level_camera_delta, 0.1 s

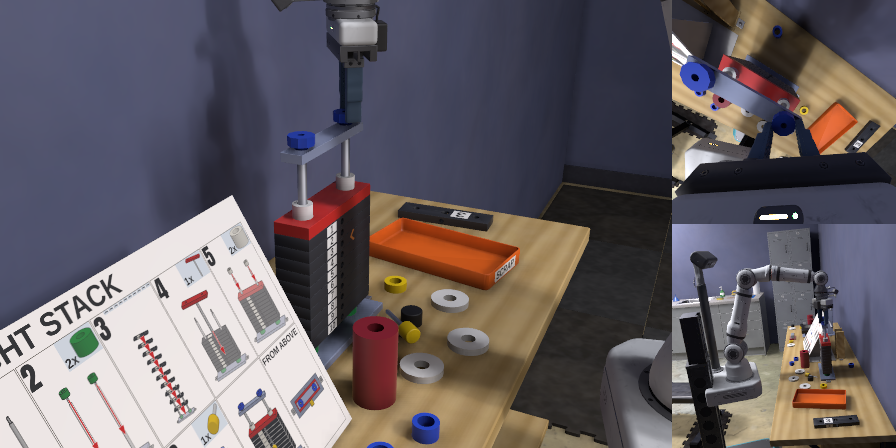R 18 240 965, 0 100 1, -16 -1 99, 31. Camera 1378, 0 39 92, 100 0 0

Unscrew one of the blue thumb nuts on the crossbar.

R499499495500439499469
